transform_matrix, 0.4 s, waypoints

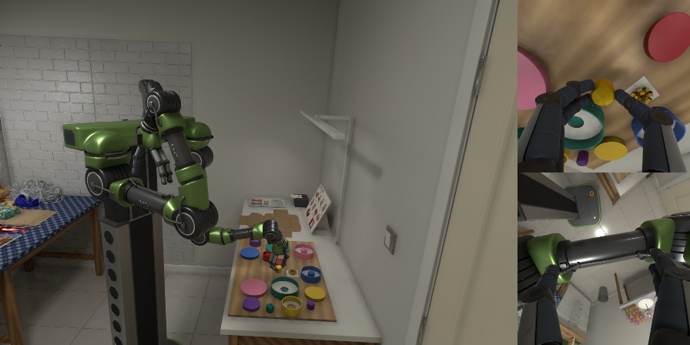R 271 -205 1460, 0 0 -100, 100 0 0, 126, tips 0 -75 146, 12 74 147, -12 74 147. L 441 417 868, 1 0 -100, 34 94 0, 28, tips 0 23 145, 12 -22 147, -12 -22 147. Base. Camera 1042 -834 1742, -49 83 -27, 85 52 4
right matrix: 0.000 1.000 -0.002 0.271 1.000 0.000 -0.001 -0.205 -0.001 -0.002 -1.000 1.460; gripper: 0.126; thumb: 0.000 -0.075 0.146; index: 0.012 0.074 0.147; middle: -0.012 0.074 0.147
left matrix: -0.942 0.336 0.009 0.441 0.336 0.942 -0.002 0.417 -0.009 0.001 -1.000 0.868; gripper: 0.028; thumb: 0.000 0.023 0.145; index: 0.012 -0.022 0.147; middle: -0.012 -0.022 0.147
base: 0.000 0.000 0.000

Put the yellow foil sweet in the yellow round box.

right matrix: 0.000 1.000 -0.002 0.271 1.000 0.000 0.000 -0.206 0.000 -0.002 -1.000 1.459
left matrix: -0.942 0.336 0.007 0.535 0.336 0.942 -0.003 0.312 -0.008 -0.001 -1.000 0.917; gripper: 0.013; thumb: 0.000 0.019 0.144; index: 0.012 -0.018 0.146; middle: -0.012 -0.020 0.146
